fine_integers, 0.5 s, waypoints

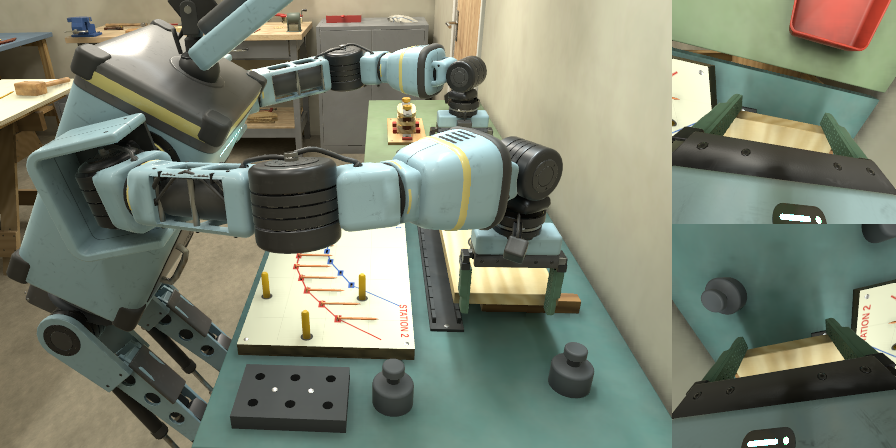R 632 -289 932, 0 -2 -100, -100 0 0, 110. L 632 292 932, -1 3 -100, 100 0 -1, 110. Base. Camera 447 -973 1406, -8 89 -45, 100 7 -2
63163,-28873,93222,22122,-22107,264,10994,63170,29165,93185,-22018,-22030,-269,11000,0,0,0

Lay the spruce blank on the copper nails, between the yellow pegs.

51268,-27799,93716,22400,-21965,-91,11000,51263,28001,93699,-22342,-21979,46,11000,-5,10,0
